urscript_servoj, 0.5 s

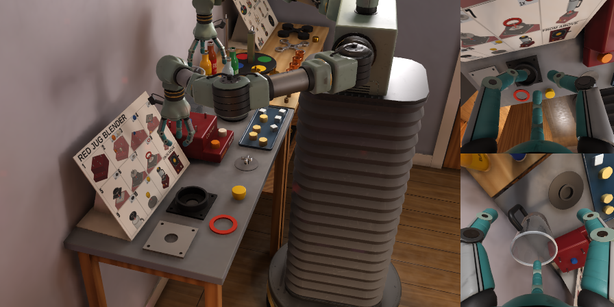R joints 95 34 -100 71 -115 101 70, 605 -259 230, 0 0 -100, -42 91 0, 138, tips 0 -77 147, 67 39 147, -67 39 147. L joints 88 44 -95 88 -123 102 -65, 546 274 191, -1 0 -100, 20 -98 -1, 39, tips 0 28 146, 24 -14 146, -24 -14 147. Torso joints 466. Base. Camera 57 1598 1084, 20 -81 -56, -97 -23 0
servoj([1.6600, 0.5997, -1.7526, 1.2421, -2.0062, 1.7668, 1.2168]) # right
rq_move(8) # right
set_thumb([0.000, -0.077, 0.147]) # right
set_index([0.067, 0.039, 0.147]) # right
set_middle([-0.067, 0.039, 0.147]) # right
servoj([1.5419, 0.7595, -1.6560, 1.5429, -2.1395, 1.7741, -1.1330]) # left
rq_move(185) # left
set_thumb([0.000, 0.028, 0.146]) # left
set_index([0.024, -0.014, 0.146]) # left
set_middle([-0.024, -0.014, 0.147]) # left
set_torso([0.466])
set_base([0.000, 0.000, 0.0000])

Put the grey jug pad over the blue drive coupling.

servoj([1.6631, 0.5984, -1.7536, 1.2401, -2.0056, 1.7703, 1.2142]) # right
rq_move(7) # right
servoj([1.5421, 1.0012, -1.7085, 1.4951, -2.0905, 1.6975, -1.5169]) # left
rq_move(184) # left
set_index([0.023, -0.014, 0.146]) # left
set_middle([-0.024, -0.014, 0.146]) # left
set_torso([0.464])
set_base([0.000, 0.000, -0.0001])
